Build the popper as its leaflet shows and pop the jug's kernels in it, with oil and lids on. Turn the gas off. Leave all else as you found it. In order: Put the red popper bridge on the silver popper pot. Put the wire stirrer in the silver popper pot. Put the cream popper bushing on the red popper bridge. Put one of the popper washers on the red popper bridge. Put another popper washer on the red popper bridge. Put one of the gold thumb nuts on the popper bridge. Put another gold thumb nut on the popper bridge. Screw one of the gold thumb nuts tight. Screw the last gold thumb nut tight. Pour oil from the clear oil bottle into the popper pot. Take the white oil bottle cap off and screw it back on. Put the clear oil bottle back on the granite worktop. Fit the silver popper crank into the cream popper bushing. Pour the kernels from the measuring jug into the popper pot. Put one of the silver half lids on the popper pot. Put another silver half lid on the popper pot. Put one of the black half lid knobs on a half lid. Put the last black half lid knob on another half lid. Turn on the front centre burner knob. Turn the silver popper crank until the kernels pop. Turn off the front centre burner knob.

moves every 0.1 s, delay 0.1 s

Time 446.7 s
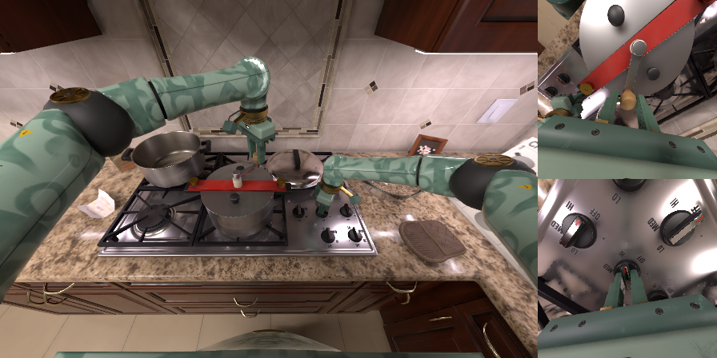C545 R548648349500600500449500414013e588558300 L489591353500600500454500589031e433537308 E500545

L509500464500554500500
L501501462499555501500
L495500463499555501500
L487500465499555500500
L481500468499553500500
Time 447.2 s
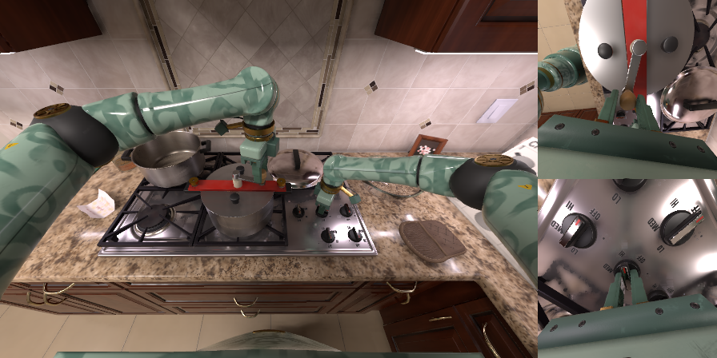C545 R548648349500600500449500414013e588558300 L489591334500600501551499586031e422543307 E500545

L475501473499552501500
L472501479499551501500
L470500486499549500500
L468500492499548500500e474520489
L469500497499545501500e478520489
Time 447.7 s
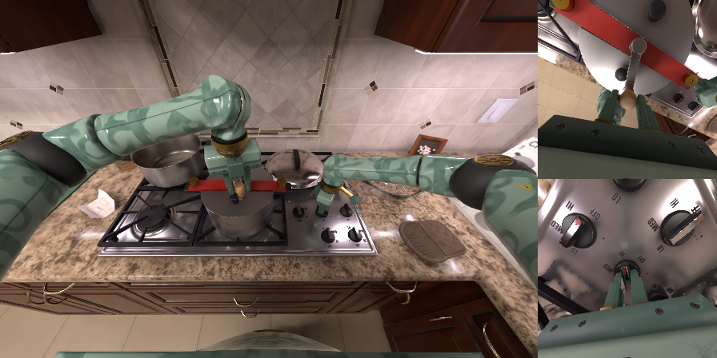C545 R548648349500600500449500414013e588558300 L474591325501600501600499510031e407552302 E500545

L471500502500542501500
L474500506500539501500
L477501509500536501500e487506492
L481500511499533501500e490503494
L484500512500530500500e492500496
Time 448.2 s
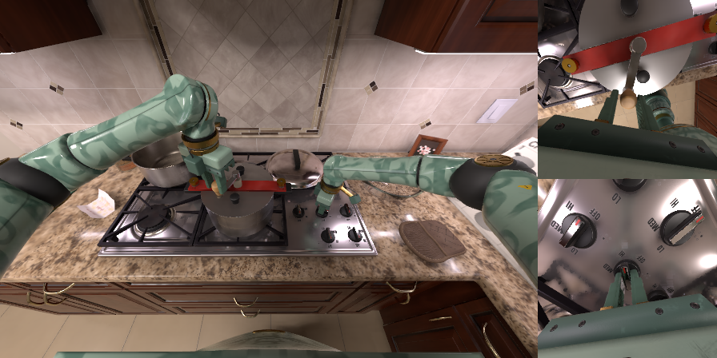C545 R548648349500600500449500414013e588558300 L460592328500600500582500443031e399558297 E500545

L487500511500526500500
L490499511500522500500e497500498
L493499509500518500500e498498499
L495500508501514500500
L497500505500509500500
